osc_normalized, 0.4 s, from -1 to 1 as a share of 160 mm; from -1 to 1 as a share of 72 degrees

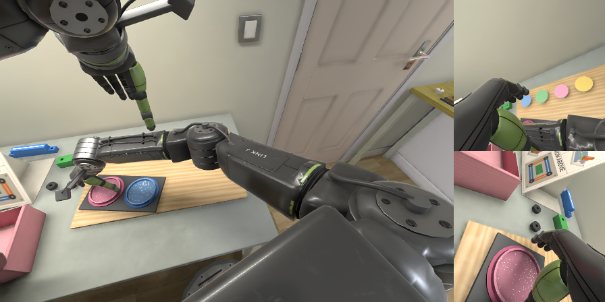R 550 192 57, 2 -5 -100, 66 75 -3, 96, tips 15 -18 119, 21 112 121, 4 112 122, -12 112 118, -28 110 98. L 425 -37 377, 0 0 -100, -100 0 0, 96, tips 15 12 123, 21 -106 124, 4 -106 125, -13 -107 122, -28 -104 102. Base. Camera 91 -37 590, 55 -32 -77, -50 -87 0

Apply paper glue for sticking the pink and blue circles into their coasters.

[-0.001, 0.001, 0.070, 0.000, 0.000, 0.000, -1.00, 0.000, 0.000, 0.000, 0.000, 0.000, 0.000, 0.000, 0.000, 0.000, 0.000, 0.000, 0.000, 0.000, 0.000, 0.000, 0.000, 0.000, 0.000, 0.000, 0.000, 0.000, -1.00, 0.000, 0.000, 0.000, 0.000, 0.000, 0.000, 0.000, 0.000, 0.000, 0.000, 0.000, 0.000, 0.000, 0.000, 0.000, 0.000, 0.000, 0.000]
